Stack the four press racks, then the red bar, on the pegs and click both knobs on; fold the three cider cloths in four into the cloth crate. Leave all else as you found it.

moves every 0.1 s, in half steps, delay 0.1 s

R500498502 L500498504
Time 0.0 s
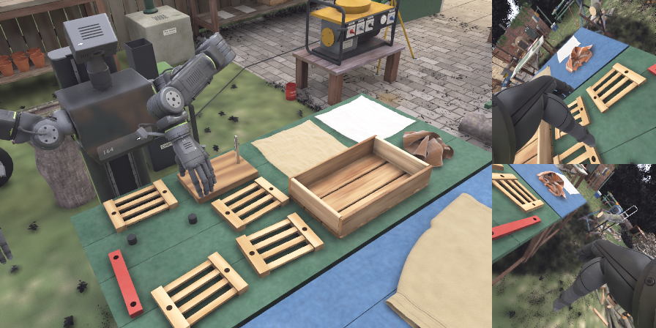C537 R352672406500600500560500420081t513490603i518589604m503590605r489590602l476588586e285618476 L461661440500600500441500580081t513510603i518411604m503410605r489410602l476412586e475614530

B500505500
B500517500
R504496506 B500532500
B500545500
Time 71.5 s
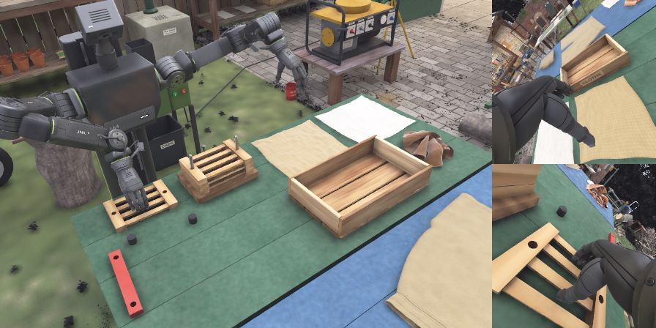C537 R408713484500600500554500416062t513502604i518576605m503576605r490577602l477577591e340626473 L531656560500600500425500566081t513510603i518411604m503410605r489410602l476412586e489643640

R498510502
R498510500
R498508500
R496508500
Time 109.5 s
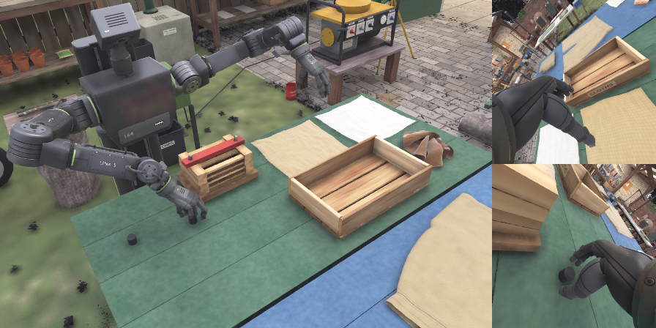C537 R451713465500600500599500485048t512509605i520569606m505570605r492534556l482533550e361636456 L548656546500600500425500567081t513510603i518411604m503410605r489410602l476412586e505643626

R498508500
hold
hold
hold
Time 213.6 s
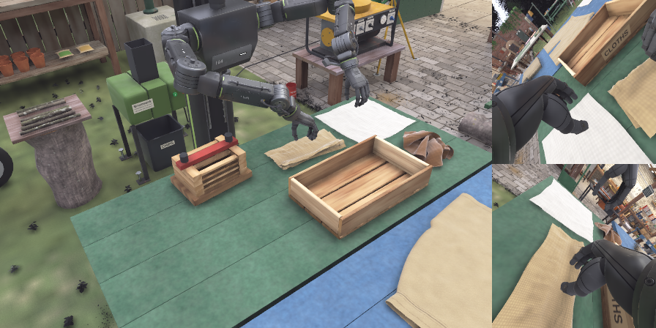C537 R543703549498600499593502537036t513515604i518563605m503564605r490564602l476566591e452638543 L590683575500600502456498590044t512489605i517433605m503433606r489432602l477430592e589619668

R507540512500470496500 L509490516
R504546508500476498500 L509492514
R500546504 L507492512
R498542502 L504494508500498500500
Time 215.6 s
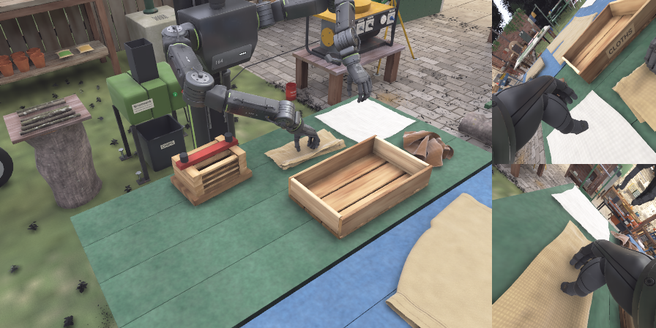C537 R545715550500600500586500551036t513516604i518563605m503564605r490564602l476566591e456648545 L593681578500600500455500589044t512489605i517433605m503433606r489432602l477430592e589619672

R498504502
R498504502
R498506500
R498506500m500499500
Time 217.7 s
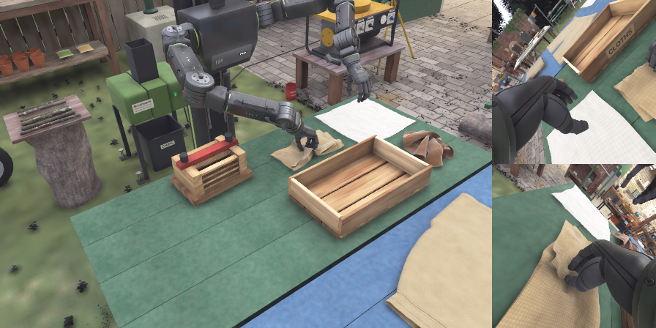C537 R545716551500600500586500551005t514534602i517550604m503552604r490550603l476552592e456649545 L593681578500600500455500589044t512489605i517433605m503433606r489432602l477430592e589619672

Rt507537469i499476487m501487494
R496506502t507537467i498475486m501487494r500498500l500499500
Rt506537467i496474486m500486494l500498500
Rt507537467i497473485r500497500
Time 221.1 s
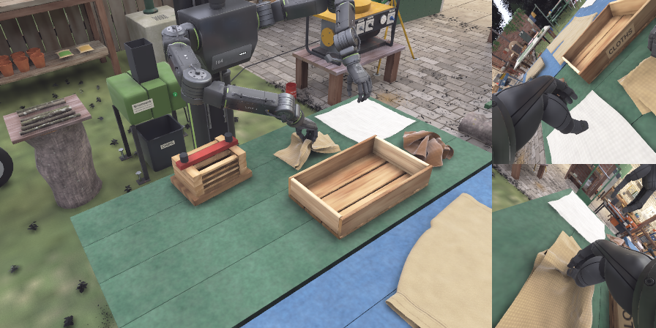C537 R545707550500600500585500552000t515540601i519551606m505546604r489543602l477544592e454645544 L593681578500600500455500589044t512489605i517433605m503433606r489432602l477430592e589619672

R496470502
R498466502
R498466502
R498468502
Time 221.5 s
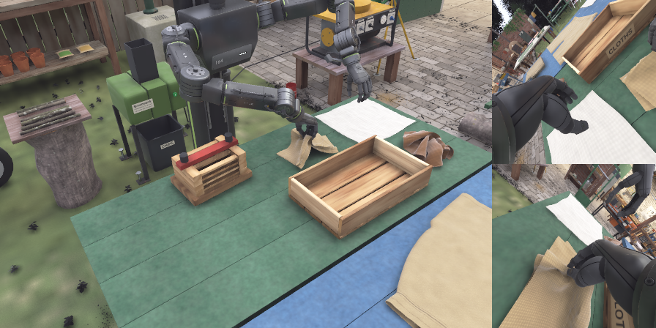C537 R545702550500600500585500552000t515540601i519551606m505546604r489543602l477544592e454642543 L593681578500600500455500589044t512489605i517433605m503433606r489432602l477430592e589619672

R498472500
R498478500
R498484500
Re504492500
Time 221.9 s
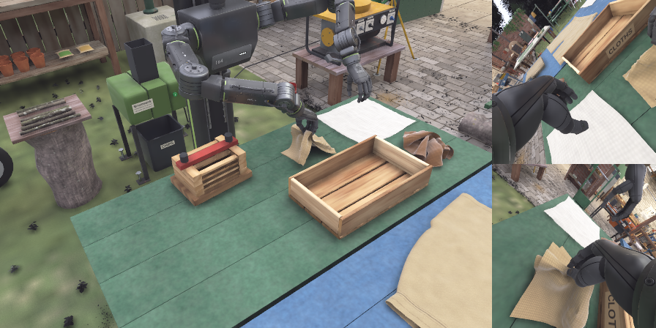C537 R545698550500600500585500552000t515540601i519551606m505546604r489543602l477544592e453640543 L593681578500600500455500589044t512489605i517433605m503433606r489432602l477430592e589619672

hold
R498496502
hold
hold
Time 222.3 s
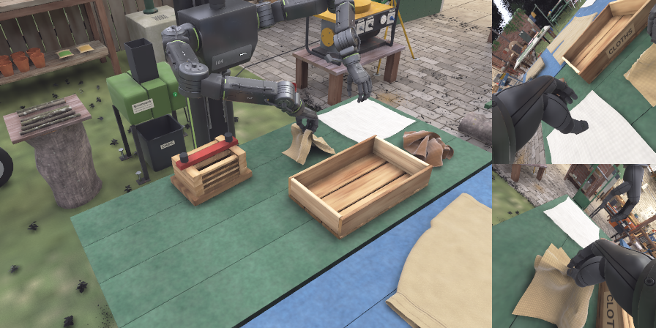C537 R545697550500600500585500552000t515540601i519551606m505546604r489543602l477544592e453639543 L593681578500600500455500589044t512489605i517433605m503433606r489432602l477430592e589619672

hold
R498488500
R498476500500500502500
R498460502
R498450502498500504500
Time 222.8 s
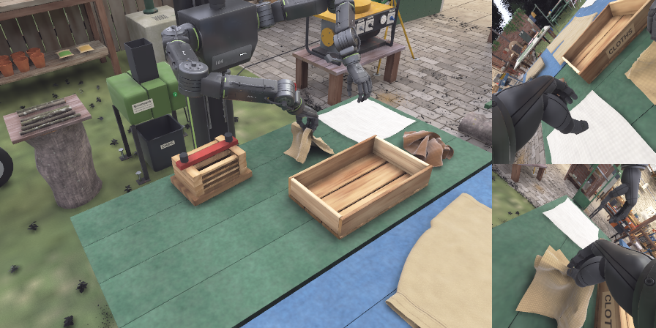C537 R545694550499600500585501552000t515540601i519551606m505546604r489543602l477544592e453637543 L593681577500600500455500589044t512489605i517433605m503433606r489432602l477430592e589619672

R498444502
R498442502498500504500
R498440502498500504500e508466502
R498440502498500504500e508460504
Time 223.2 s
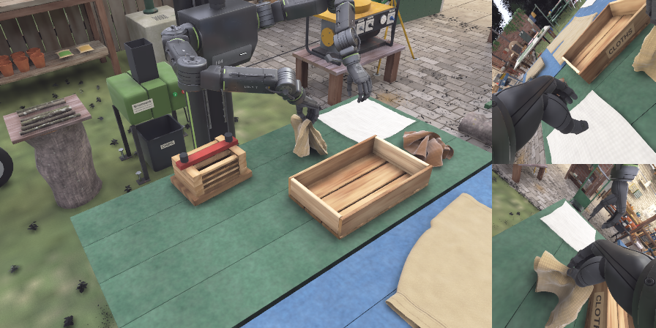C537 R545685550497600498585503552000t515540601i519551606m505546604r489543602l477544592e454632543 L593681578500600500455500589044t512489605i517433605m503433606r489432602l477430592e589619672

R498442502498500504500
R498442502498500504500
R498440502498500504500
R498442502498500504500
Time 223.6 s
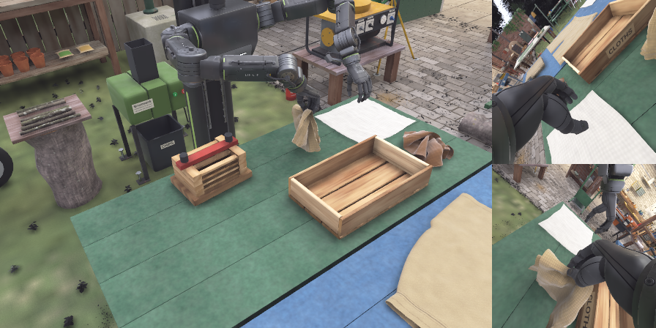C537 R545674550495600497585506552000t515540601i519551606m505546604r489543602l477544592e454626544 L593681578500600500455500589044t512489605i517433605m503433606r489432602l477430592e589619672

R498448502498500504500
R498454500
R498462500498500502500
R498472500
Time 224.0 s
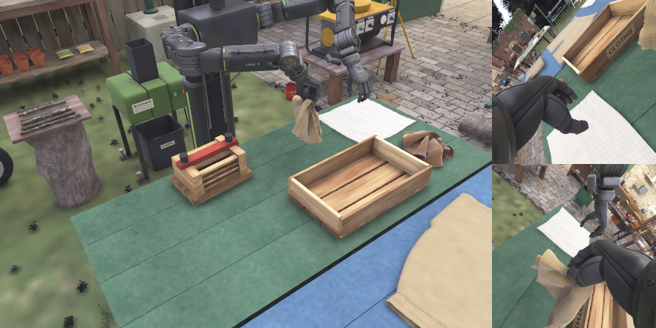C537 R545666550493600496585508552000t515540601i519551606m505546604r489543602l477544592e455622544 L593681578500600500455500589044t512489605i517433605m503433606r489432602l477430592e589619672

R498482502
hold
hold
hold
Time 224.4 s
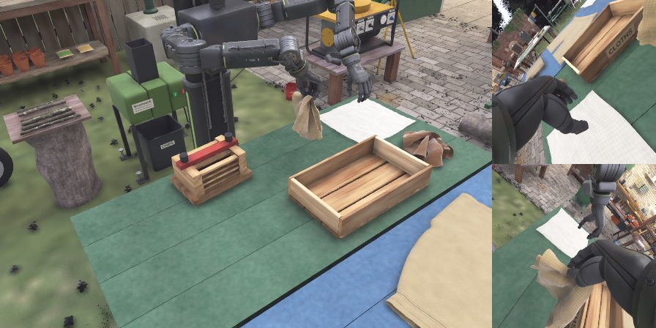C537 R545664550493600496585509552000t515540601i519551606m505546604r489543602l477544592e455621545 L593681578500600500455500589044t512489605i517433605m503433606r489432602l477430592e589619672

hold
hold
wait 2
R490488494498498502500 L485480519500510500500
R483476485498498504500 L470460537500520500500
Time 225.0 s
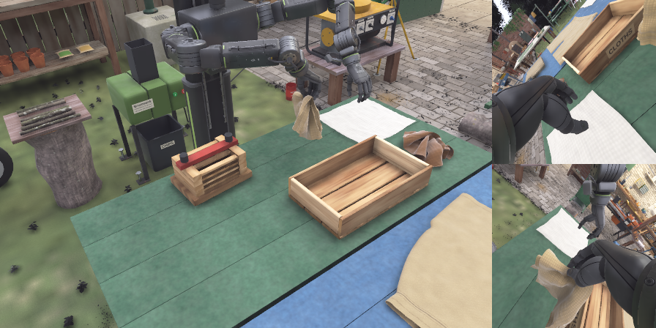C537 R545664550492600495585509552000t515540601i519551606m505546604r489543602l477544592e455620545 L593681578500600500455500589044t512489605i517433605m503433606r489432602l477430592e589619673

R479466481498498504500 L460444550498528500500
R477464481498498504500 L457440556498528500500
R477464479496496504500e498480504 L457438556500530500500e495488560
R479468479496496506500e502482504 L459444552502528500500
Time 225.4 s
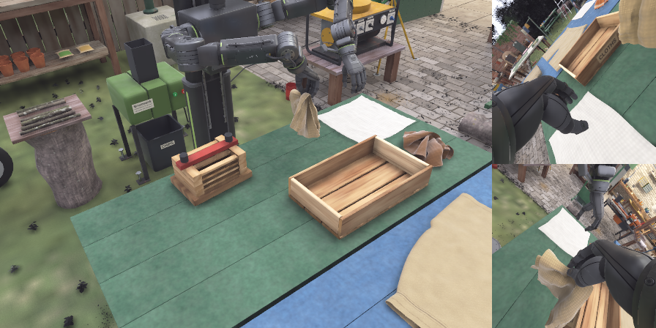C537 R542659547490599494584512553000t515540601i519551606m505546604r489543602l477544592e454618545 L586672586500600499469501595044t512489605i517433605m503433606r489432602l477430592e589618684

R485478485e502486504 L470460535502520500500
L483478519
hold
hold
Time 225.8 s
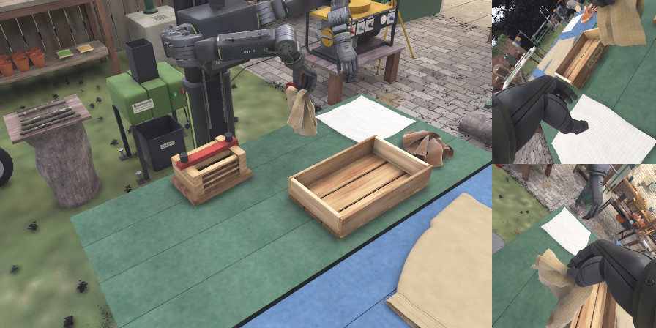C537 R539656545488599492583514554000t515540601i519551606m505546604r489543602l477544592e454616545 L582666592500600500480500598044t512489605i517433605m503433606r489432602l477430592e588617689

hold
hold
hold
B501500500
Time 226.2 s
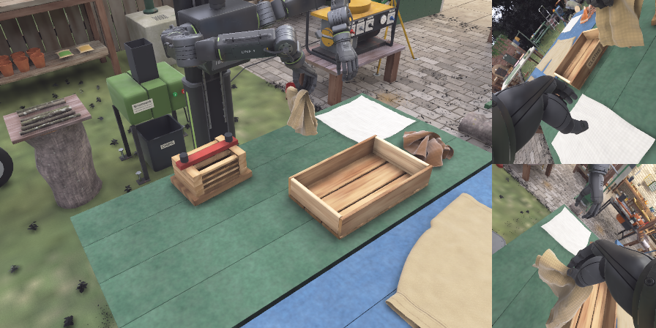C537 R539656545488599492583514554000t515540601i519551606m505546604r489543602l477544592e454616545 L582666592500600500480500598044t512489605i517433605m503433606r489432602l477430592e588617689

B506500500
B514500500
R500500498 B523500500
B532500500
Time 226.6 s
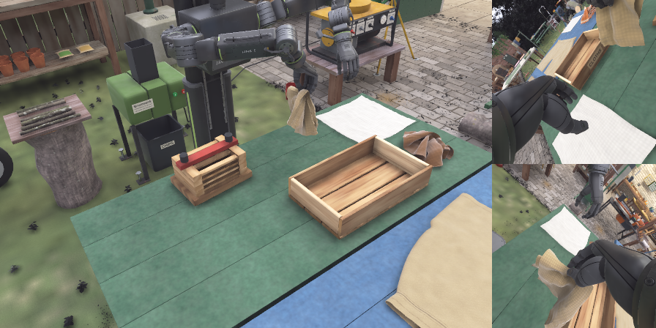C537 R541655542488599492583514554000t515540601i519551606m505546604r489543602l477544592e457616541 L584665589500600500480500598044t512489605i517433605m503433606r489432602l477430592e592617684

L500502496 B539500500
B545500500
B549500500
B552500500
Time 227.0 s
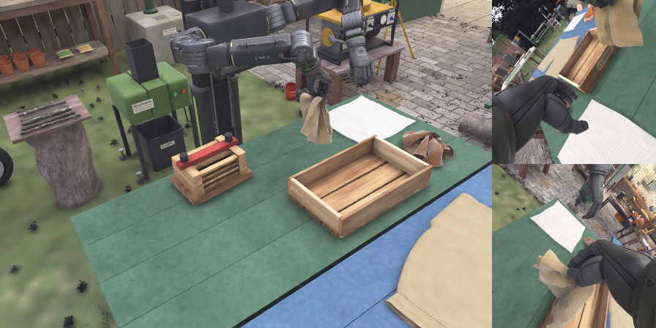C537 R552656527488599492583514554000t515540601i519551606m505546604r489543602l477544592e468616526 L595666574500600500480500598044t512489605i517433605m503433606r489432602l477430592e603617669

B554500500
B554500500
B552500500
B548500500
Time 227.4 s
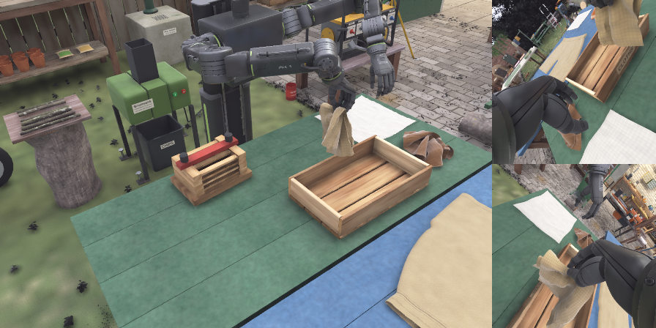C537 R566656509488599492583514554000t515540601i519551606m505546604r489543602l477544592e482616507 L609666556500600500480500598044t512489605i517433605m503433606r489432602l477430592e617617651

B544500499
B538500499
B531500500
B522500501
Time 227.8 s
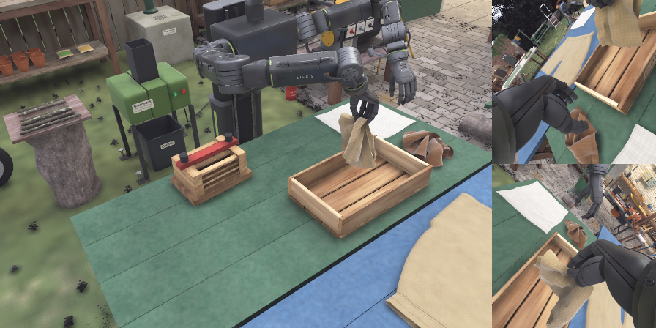C537 R577656494488599492583514554000t515540601i519551606m505546604r489543602l477544592e492616494 L620666541500600500480500598044t512489605i517433605m503433606r489432602l477430592e627617638

B514500500
hold
hold
B500500500
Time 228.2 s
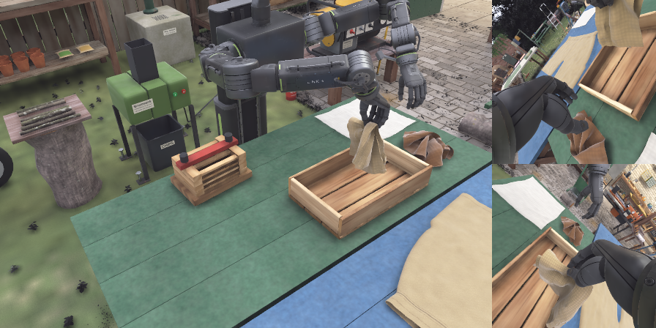C537 R580656490488599492583514554000t515540601i519551606m505546604r489543602l477544592e494616491 L623666537500600500480500598044t512489605i517433605m503433606r489432602l477430592e629617635

hold
hold
hold
hold
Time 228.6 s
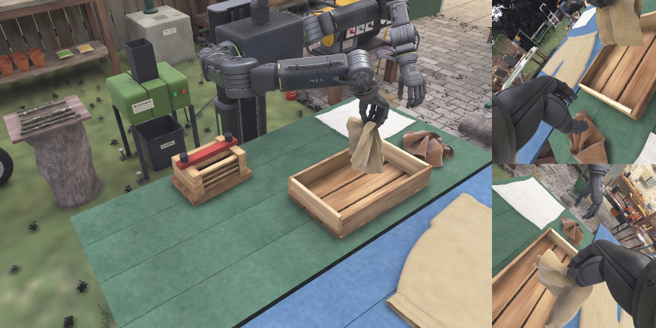C537 R580656490488599492583514554000t515540601i519551606m505546604r489543602l477544592e494616491 L623666537500600500480500598044t512489605i517433605m503433606r489432602l477430592e629617634

hold
hold
hold
hold
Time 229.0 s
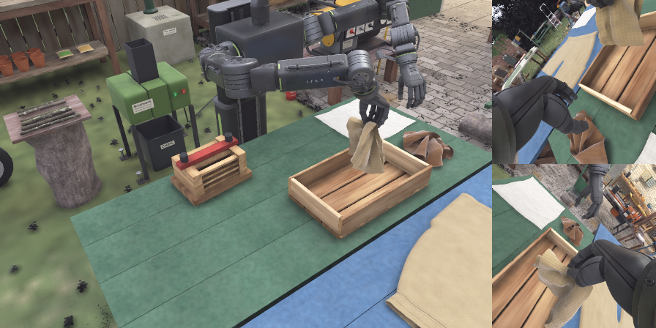C537 R580656490488599492583514554000t515540601i519551606m505546604r489543602l477544592e494616491 L622666537500600500480500598044t512489605i517433605m503433606r489432602l477430592e629617634

hold
hold
hold
hold
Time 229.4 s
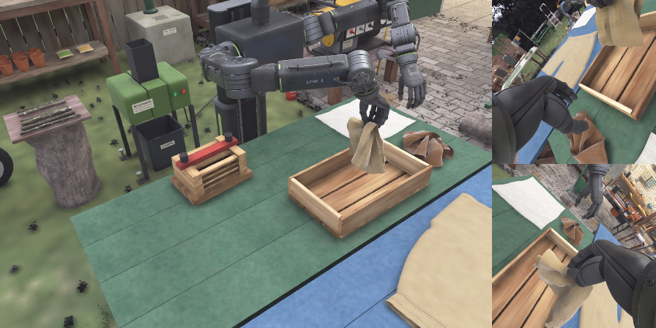C537 R580656490488599492583514554000t515540601i519551606m505546604r489543602l477544592e494616491 L623666537500600500480500598044t512489605i517433605m503433606r489432602l477430592e629617634

hold
hold
R479498489
R459498476
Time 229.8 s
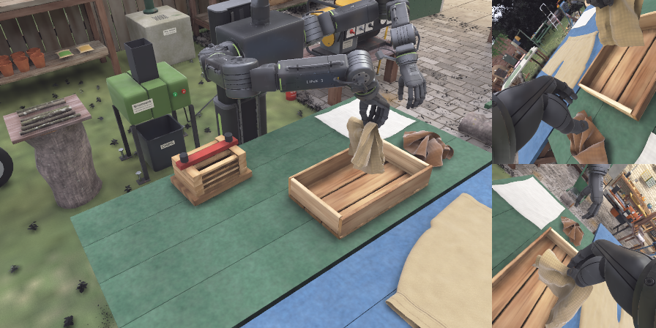C537 R580656490488599492583514554000t515540601i519551606m505546604r489543602l477544592e493616491 L623666537500600500480500598044t512489605i517433605m503433606r489432602l477430592e629617634

R432500457e447490487
R414500446500500502500e435488487
R405500439498498502500e428490489
R403500439e430492491
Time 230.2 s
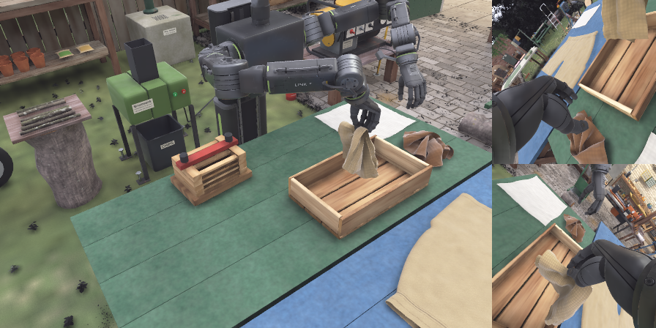C537 R569656482488599492583515554000t515540601i519551606m505546604r489543602l477544592e482614488 L623666537500600500480500598044t512489605i517433605m503433606r489432602l477430592e629617634

R405502439498498502500e432494495
R407502439e436490499
R407504441500500504500e442492501
R407506441e446496501
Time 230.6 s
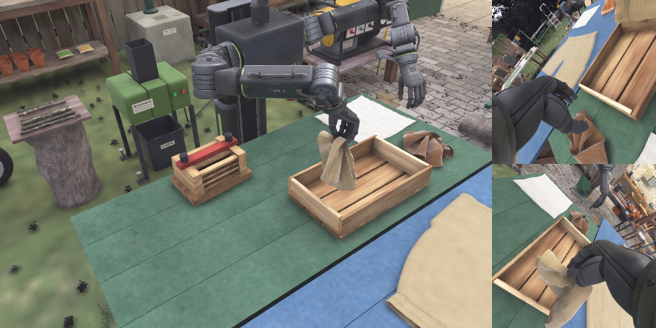C537 R552656472487599491582516554000t515540601i519551606m505546604r489543602l477544592e470613488 L622666537500600500480500598044t512489605i517433605m503433606r489432602l477430592e629617634

R403514439498498502500e446496503
R401526439498498502500e446506503
R416538450e458514500
R440550465498500504500
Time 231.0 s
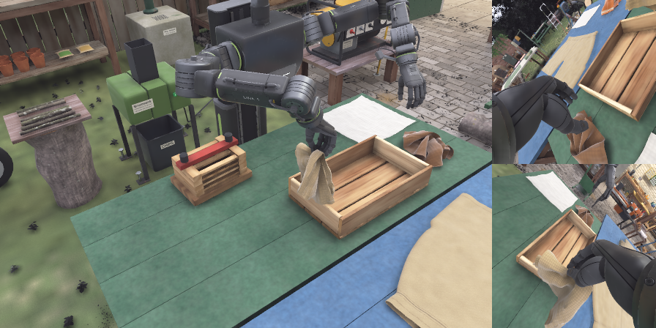C537 R536660461486599490582517555000t515540601i519551606m505546604r489543602l477544592e460614488 L622666537500600500480500598044t512489605i517433605m503433606r489432602l477430592e629617634

R469562482
R488570495496500506500
R502566504496500508500
R506558508496500508500
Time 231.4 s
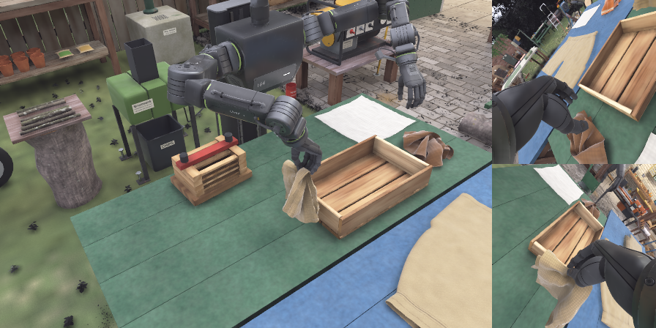C537 R530671457484598489582520554000t515540601i519551606m505546604r489543602l477544592e458618487 L622666537500600500480500598044t512489605i517433605m503433606r489432602l477430592e629617634

R513548513496500506500
R523538519496500506500e524502497
R535530528496500506500
R543524532496500504500
